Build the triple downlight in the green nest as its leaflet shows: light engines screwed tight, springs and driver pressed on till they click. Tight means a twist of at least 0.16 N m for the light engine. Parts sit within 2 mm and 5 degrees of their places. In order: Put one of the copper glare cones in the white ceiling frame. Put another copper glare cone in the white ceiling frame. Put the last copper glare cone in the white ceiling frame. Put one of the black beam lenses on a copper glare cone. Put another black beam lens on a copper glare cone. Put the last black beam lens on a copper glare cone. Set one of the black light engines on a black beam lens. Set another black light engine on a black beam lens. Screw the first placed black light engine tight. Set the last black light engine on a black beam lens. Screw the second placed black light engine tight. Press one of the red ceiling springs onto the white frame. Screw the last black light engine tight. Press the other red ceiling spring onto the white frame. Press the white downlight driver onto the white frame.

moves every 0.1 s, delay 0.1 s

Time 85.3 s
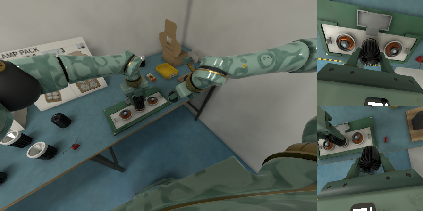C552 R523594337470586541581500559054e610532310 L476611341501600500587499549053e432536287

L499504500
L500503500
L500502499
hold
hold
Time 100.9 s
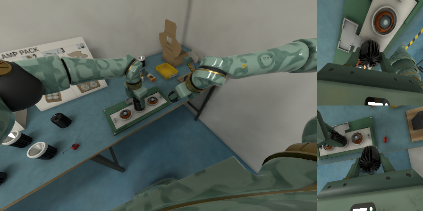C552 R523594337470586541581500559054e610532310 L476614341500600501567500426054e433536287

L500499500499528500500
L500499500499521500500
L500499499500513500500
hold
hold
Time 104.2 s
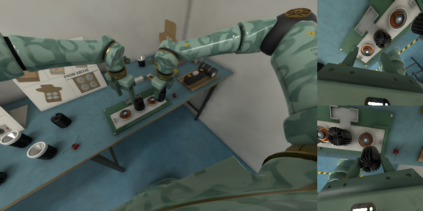C552 R503603347491599513557494582054e579528325 L461597337501600501590500457066e420525282

R480508512494492495500 L448495485499488500500
R484507509494493495500 L448498484499488500500
R488507506495494496500 L448501485500488501500
R492506503497495497500 L448503486500488501500
R497503501498497498500 L448504487499489500500
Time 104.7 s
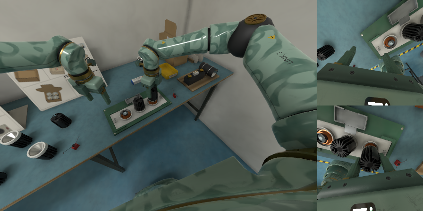C552 R494607352499600501545499589054e561530328 L433596329501600501598500479080e399521270

L448505488499490500500
L448505490500490500500
L448506490500490501500
L447507491499491501500
L448507492499491500500
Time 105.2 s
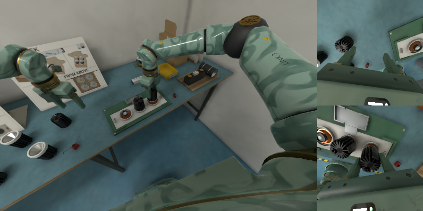C552 R493608352500600500543500590054e558531328 L403599324501600501600499498080e385524257

L453508492500492500500
L459509493500492501500
L470508495500493501500
L481506497500495501500
L490503498500497501500
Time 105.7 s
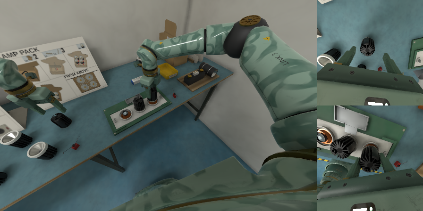C552 R493608352500600500543500590054e558531328 L381604321501600500599499513080e380528251

hold
hold
L501499500
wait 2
L501500500
hold
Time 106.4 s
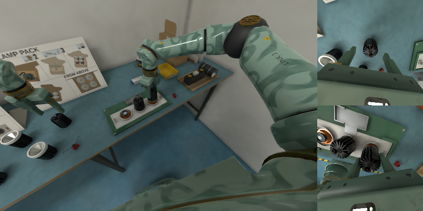C552 R493608352500600500543500590054e558531328 L380605320500600500599500515080e380529251

hold
hold
R500503500 L502504496501499500500
R500506500 L504511493501498500500
R500506500500499500500 L503517494
R500505500 L501521497
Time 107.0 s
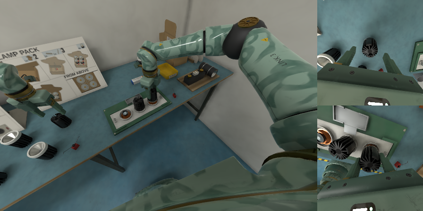C552 R493610353501600500543500590054e558532328 L381607319500600501599499516080e379530250

R501505500 L500520498
R501505500 L500517499
R500505499 L500512499
R500505499 L501508499
R500504499 L500504500
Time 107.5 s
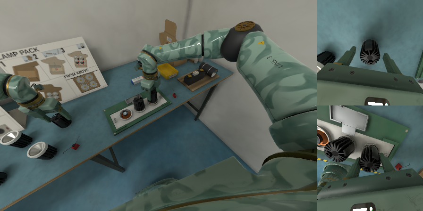C552 R493613353501600500543500590054e557534328 L381617319500600501599499516080e379535251

R500503499 L500501500
R500502499
hold
hold
L500500499500500500461
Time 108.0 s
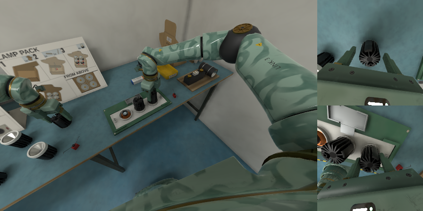C552 R493615353500600500543500590054e557535329 L381618319500600501599499516080e379536251

hold
hold
hold
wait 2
R500500499500521500500
R500501499500541500500
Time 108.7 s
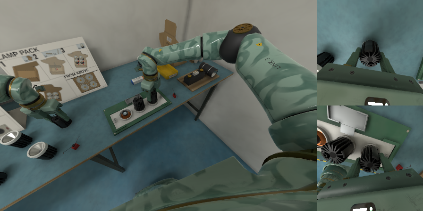C552 R493615353500600500543500590054e557535329 L381619319500600501599500516054e379536251

R500501499500547500500
R500501499500547500500
R500501499500548500500
R500501499500548500500
R500501499500548500500
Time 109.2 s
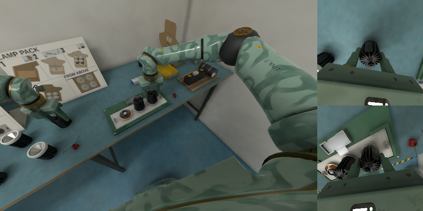C552 R493615353500600500596500527054e558537329 L381619319500600501599500516054e379536251

R500501498500548500500 L500499500
R500501498500547500500
R499501498499547500500e500503500
R499501499499548500500
R499501499500548500500
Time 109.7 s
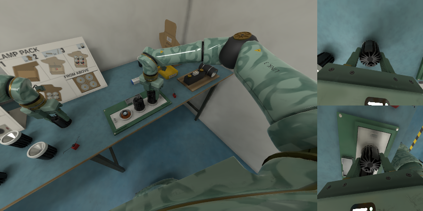C552 R494615353501600500581500441054e559540329 L381618319500600501599500516054e379536251

R500501499500548500500
R500500499499548500500
R499500499499547501500
R499500499500544501500
R499500499500528500500
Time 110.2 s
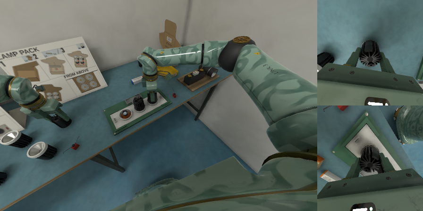C552 R494615353501600500502500400054e560543329 L381618319500600501599499516054e379536251

hold
hold
R499500499500500501500
hold
R500499500500500500500
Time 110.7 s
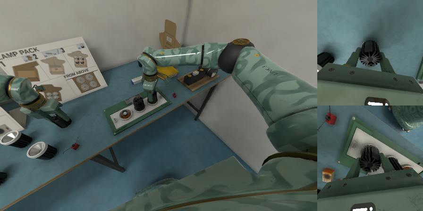C552 R494615353501600500478500403054e560544329 L381618319500600501599499516054e379536251

hold
hold
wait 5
R500499500500500500512
hold
hold
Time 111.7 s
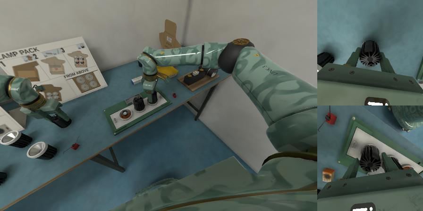C552 R494615353501600500477500403066e560544329 L381618319500600501599499516054e379536251

R500500499500486501500
R500501499500464501500
R500501499500450500500
R500500499500447500500
R500499499500447500500
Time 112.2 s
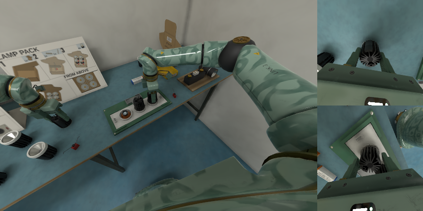C552 R494615353500600500534500406066e560542329 L381618319500600501599499516054e379536251

R500499500500447500500
R500499499500447500500
R500499499500446500500
R500500499500447500500
R500500500500447500500
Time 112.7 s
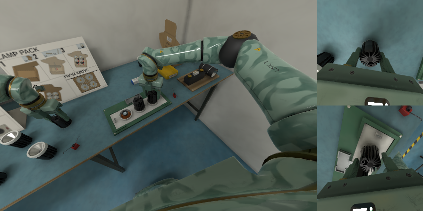C552 R493615353501600499598499480066e558539329 L381618319500600501599499516054e379536251

R500499500500447501500
R501499499500447501500
R501499499501447500500
R500499500500447500500
R500499499500447500500
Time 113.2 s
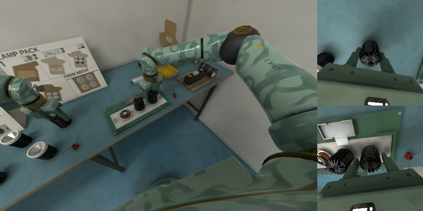C552 R493615353501600500568500573066e558536329 L381618319500600501599499516054e379536251

R500499499500447501500
R501500499500447500500
R501500500500447500500
R500499500500446500500
R500499499500446500500
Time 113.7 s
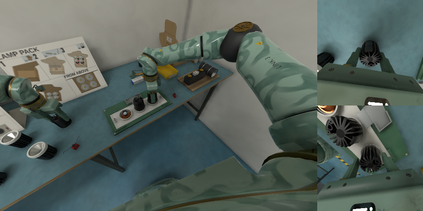C552 R494615353501600500473500596066e557534328 L381618319500600501599499516054e379536251

R500499499500447500500
R500500499500447500500
R500500500500447500500
R500499500500447500500
R500499500500447500500
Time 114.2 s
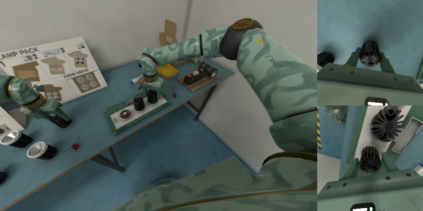C552 R493615353501600500404501527066e556532328 L381618319500600501599499516054e379536251

R500499499500447500500
R501499499500461500500
R501500499500483500500
hold
R500499500500500500475
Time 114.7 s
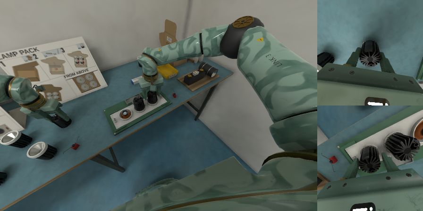C552 R493615352500600500408500462066e556531328 L381618319500600501599499516054e379536251

R500499500
hold
hold
hold
R500499499500515500500
R500499499500537500500
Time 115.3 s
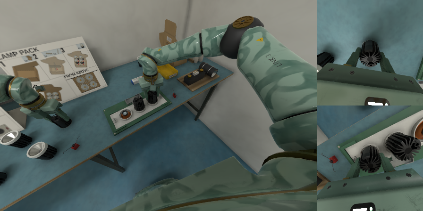C552 R494615353501600500406501465054e555531328 L381618319500600501599499516054e379536251

R500499499500550500500
R500499499500553500500
R500499499500554500500
R500499499500554500500
R500499499500554500500
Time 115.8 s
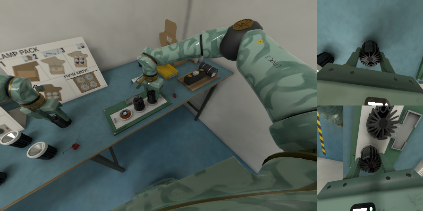C552 R494615353501600500417501556054e556533328 L381618319500600501599499516054e379536251

R500499499500554500500e500500500
R500499499500553500500
R500499499500553500500
R500499499500554500500
R500499499500554500500
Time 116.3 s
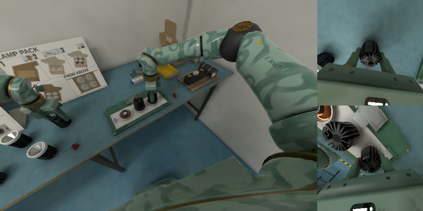C552 R493615353501600500506500600054e556534328 L381618319500600501599500516054e379536251

R500499499500554500500
R500499498500554500500
R500499498500553500500
R500499498500553500500
R500499498500554500500
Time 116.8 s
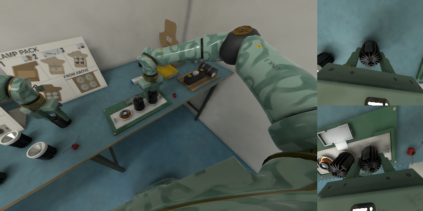C552 R494615353500600500589500546054e558536328 L381618319500600501599500516054e379536251

R500499498500554500500
R499499498500553500500
R499499498499553500500
R499499498499554500500
R499499498500554500500
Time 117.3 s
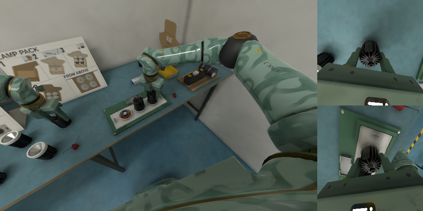C552 R494615353501600500585500447054e559539329 L381618319500600501599500516054e379536251

R499499498500553500500
R499499498499553500500
R499499498500554501500
R499499499500554501500
R499499499500539501500
